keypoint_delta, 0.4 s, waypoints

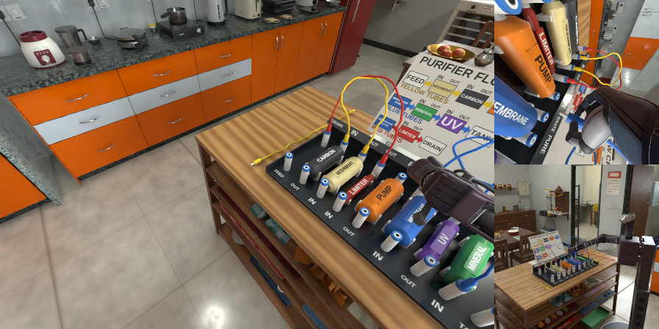R 469 451 381, 77 59 24, -31 2 95, 3, tips 15 28 91, 16 50 92, 5 38 53, -8 36 47, -18 34 43. Base. Head 22 46. Camera 616, 0 72 70, 100 0 0

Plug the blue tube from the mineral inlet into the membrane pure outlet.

R579529499498499505500499496t502519488i503481486m500500500r500499501l500500500 B500500500
